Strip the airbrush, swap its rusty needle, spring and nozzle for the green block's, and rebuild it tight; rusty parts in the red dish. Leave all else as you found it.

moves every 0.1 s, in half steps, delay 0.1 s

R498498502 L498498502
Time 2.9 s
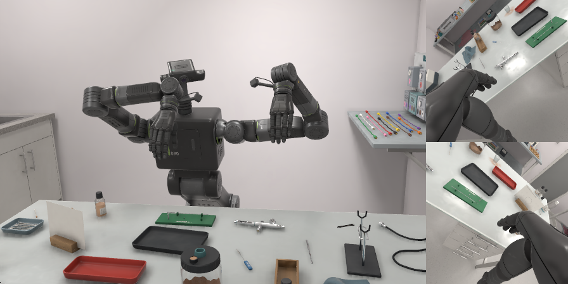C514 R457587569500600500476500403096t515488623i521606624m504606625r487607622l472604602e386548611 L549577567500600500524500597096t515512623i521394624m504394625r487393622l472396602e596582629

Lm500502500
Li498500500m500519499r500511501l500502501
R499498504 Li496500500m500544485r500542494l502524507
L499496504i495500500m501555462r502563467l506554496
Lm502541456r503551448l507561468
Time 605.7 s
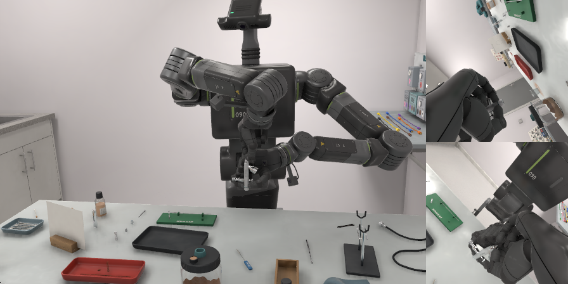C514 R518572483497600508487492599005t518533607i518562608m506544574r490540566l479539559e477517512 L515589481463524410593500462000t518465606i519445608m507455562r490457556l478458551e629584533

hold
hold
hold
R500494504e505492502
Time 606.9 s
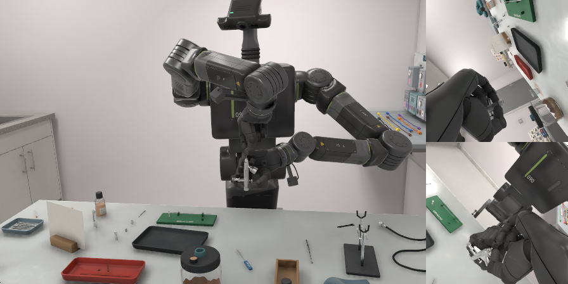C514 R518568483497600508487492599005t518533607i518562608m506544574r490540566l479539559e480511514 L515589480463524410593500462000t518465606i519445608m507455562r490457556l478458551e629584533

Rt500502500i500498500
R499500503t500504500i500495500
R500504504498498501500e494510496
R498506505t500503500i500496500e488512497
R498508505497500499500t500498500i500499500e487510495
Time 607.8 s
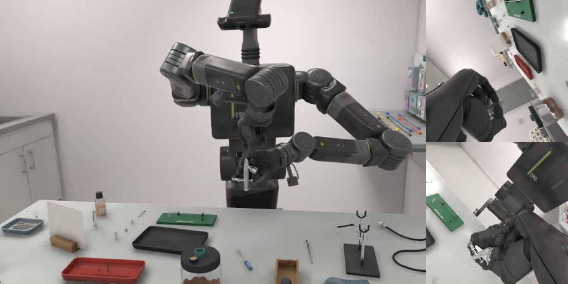C514 R518571483497600506486493599000t518536606i519557608m506543573r490540566l479539559e477514513 L515589480463524410593500462000t518465606i519445608m507455562r490457556l478458551e629584533

R497504503t500501500i500499500m499500501r500500501l500500501e494512496
R497504503t500503499i500497499m500500499r500500499l500500499e494514496
R497504503t499500501i499502501m500500501r500500501l500500501e494514496
Rt500500501
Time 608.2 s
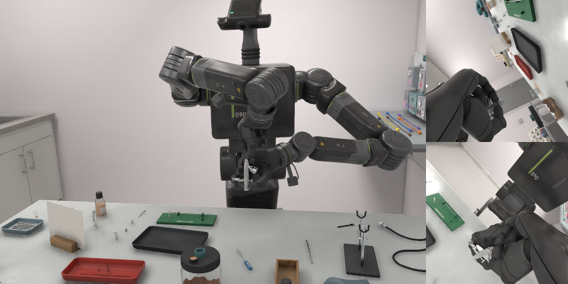C514 R518572484497600506486494599000t518537605i519555607m506543574r490540566l479539559e476516512 L515589480463524410593500462000t518465606i519445608m507455562r490457556l478458551e629584533

R499500503 Lt501480488
hold
hold
hold
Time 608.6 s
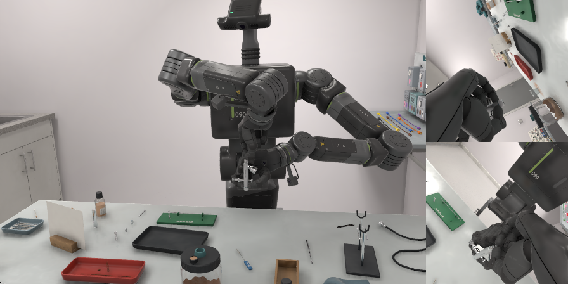C514 R518572484497600506486493599000t518537606i519556607m506543574r490540566l479539560e476517512 L515589480463524410593500462000t518465606i519445608m507455562r490457556l478458551e629584533

hold
R496500502
hold
hold
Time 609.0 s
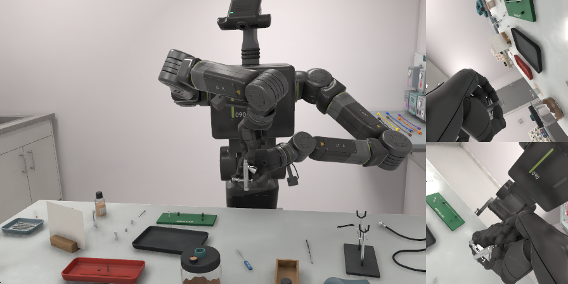C514 R518573484497600506486493599000t518537606i519556607m506543574r490540566l479539560e476517512 L515589480463524410593500462000t518465606i519445608m507455562r490457556l478458551e629584533

R499498503
hold
hold
hold
R499500503
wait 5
R497500503
hold
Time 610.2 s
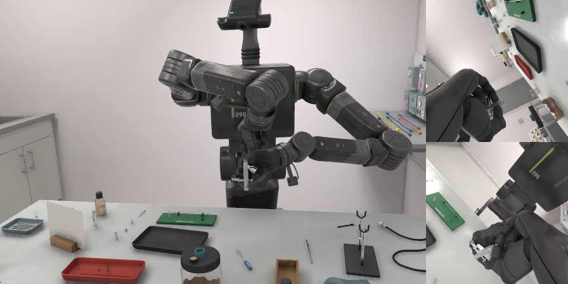C514 R518573484497600506486493599000t518537606i519556607m506543574r490540566l479539560e476518512 L515589480463524410593500462000t518465606i519445608m507455562r490457556l478458551e629584533

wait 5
R499500503t500495500i499505500
hold
hold
hold
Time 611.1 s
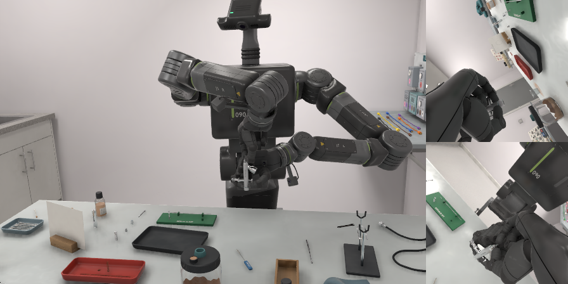C514 R518574484497600506486493599003t518534606i518560607m506543574r490540566l479539560e476518512 L515589480463524410593500462000t518465606i519445608m507455562r490457556l478458551e629584533

R499496503
hold
R499494503
R499492503
R499490503
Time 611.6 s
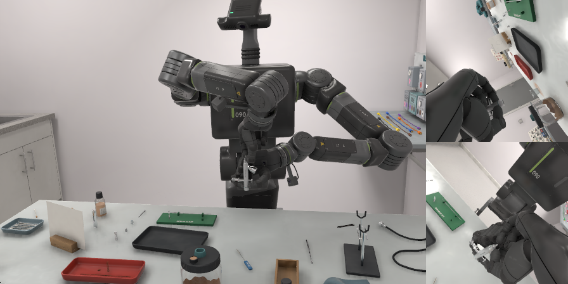C514 R518573484497600506486493599005t518532606i518561608m506543574r490540566l479539560e476518512 L515589480463524410593500462000t518465606i519445608m507455562r490457556l478458551e629584533

hold
hold
R496496502
hold
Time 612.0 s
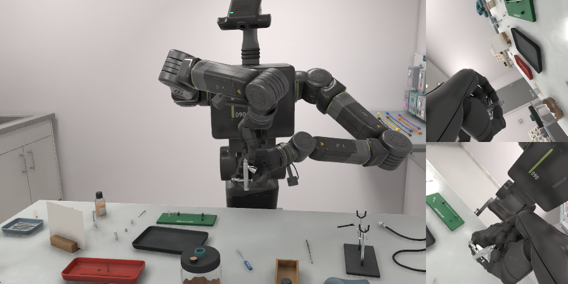C514 R518572484497600506486493599005t518532606i518561608m506543574r490540566l479539560e476517512 L515589480463524410593500462000t518465606i519445608m507455562r490457556l478458551e629584533

hold
R499498503
R499498503499500498500t500503500i500498500
R497498503498500496500t500505500i501495500
R495498504496500495500
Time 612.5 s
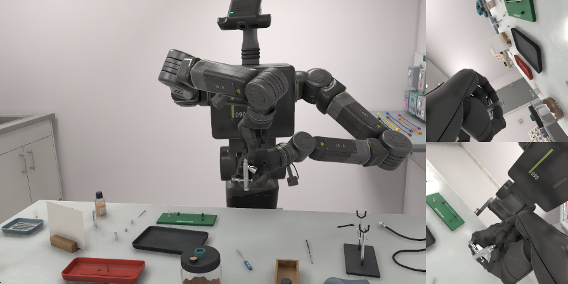C514 R518572483497600506486494599003t518534606i518560608m506543574r490540566l479539560e476517512 L515589480463524410593500462000t518465606i519445608m507455562r490457556l478458551e629584533

R495498504i501495500
Ri500495500
R499498503500502500500t500501500i500495500
R499498503500504500500t500502500i500496500
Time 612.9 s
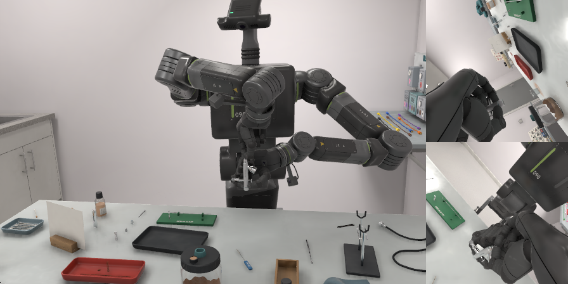C514 R517572484499600504486496599000t518537606i519554608m506543574r490540566l479539560e473517512 L515589480463524410593500462000t518465606i519445608m507455562r490457556l478458551e629584533

R499498503500506500500t500503500
R499498503500510500500t500504500
R499498503501522497500t500500499
R498500501499534498500t500501498i501497498m500500498r500500498l500500498
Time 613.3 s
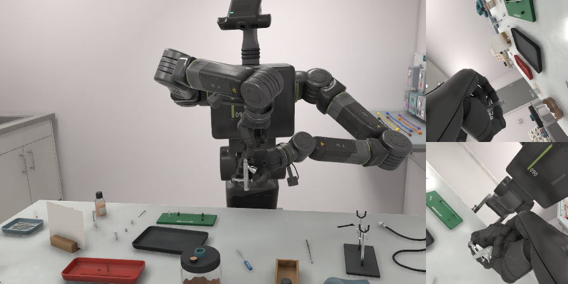C514 R518572484499600504492496600000t518540607i519552608m506543574r490540566l479539560e473517512 L515589480463524410593500462000t518465606i519445608m507455562r490457556l478458551e629584533

R496500502499552498500m500500497r500500497
R498498501499564498500t500503499i500496498m500500497l500500497e435522501
R497498499501572497500i500497499m500500497r500500497
R496498500501574497500m500500497r500500497l500500498e419524510
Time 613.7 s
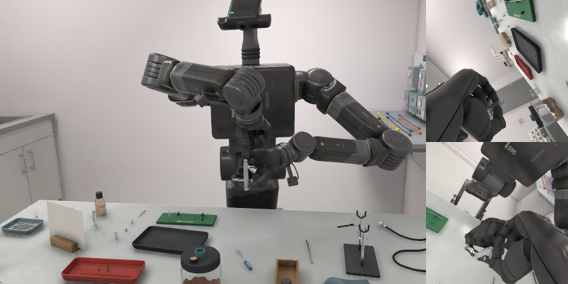C514 R518572483502600504530496595000t517538606i519551608m506543571r490540564l479539557e463519512 L515589480463524410593500462000t518465606i519445608m507455562r490457556l478458551e629584533

R496498502499574498500m500500497l500501498e416530513
R498498501499572498500r500501498
R498498501499572498500
R498498501501574497500e431484533
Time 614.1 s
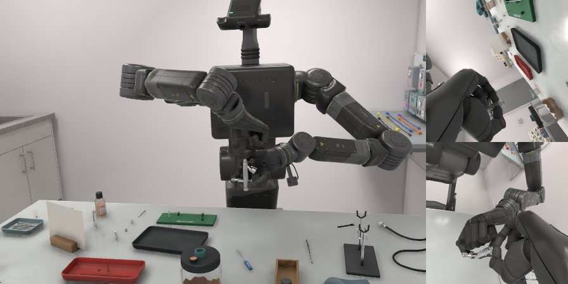C514 R518572483504600502574495567000t517539607i519551608m507543568r491540561l478540555e447524515 L515589480463524410593500462000t517465606i519445608m507455562r490457556l478458551e629584533

R498498501501574497500
R498498501499572498500
R498498501499572498500e450468540
R498498501499572498500
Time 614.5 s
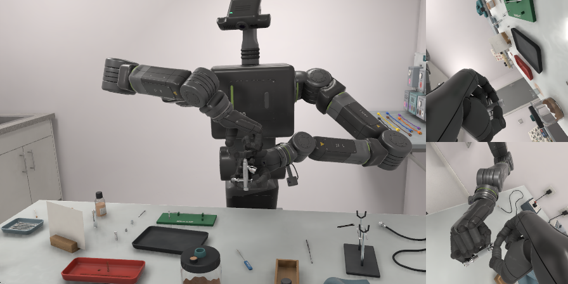C514 R517572482506600499598495521000t517539607i519551608m507543568r491541560l478540555e433520522 L515589481463524410593500462000t517465606i519445608m507455562r490457556l478458551e629584533

R498498501499574498500
R498498501499574498500e493428538
R499498503500574500500
R502498504500570500500e551380541
